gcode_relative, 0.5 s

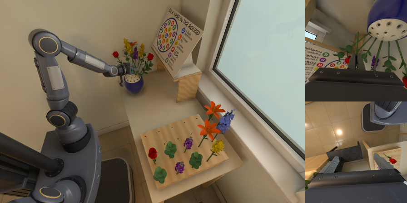R 282 -376 409, 0 0 -100, 0 100 0, 110. L 476 507 194, 69 54 -49, -70 67 -24, 5. Base. Camera 458 -298 806, 8 63 -77, 98 -20 -6

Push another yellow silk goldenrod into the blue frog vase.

T1 G91 G1 X-0.4 Y0.1 Z0.1
T2 G91 G1 X-55.8 Y85.2 Z-6.0 A-4.6 B1.4 C10.2 S0.0
